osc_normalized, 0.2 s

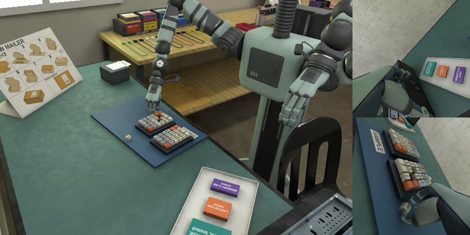R 418 -310 24, 0 0 -100, 87 49 0, 6, tips 12 27 104, 12 56 106, 5 36 62, -8 34 55. L 440 280 309, 0 0 -100, -100 0 0, 81, tips 13 10 103, 18 -89 104, 3 -89 105, -11 -90 102. Base. Camera 1069 532 686, -57 -62 -55, -74 67 2

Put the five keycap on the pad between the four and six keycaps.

[0.002, 0.001, 0.004, 0.000, 0.000, 0.000, 1.00, 0.001, -0.011, -0.002, 0.000, 0.009, 0.000, 0.000, 0.000, 0.000, 0.000, 0.000, 0.000, 0.000, 0.000, 0.000, 0.000, 0.000, 0.000, -1.00, 0.000, 0.000, 0.000, 0.000, 0.000, 0.000, 0.000, 0.000, 0.000, 0.000, 0.000, 0.000, 0.000, 0.000, 0.000]
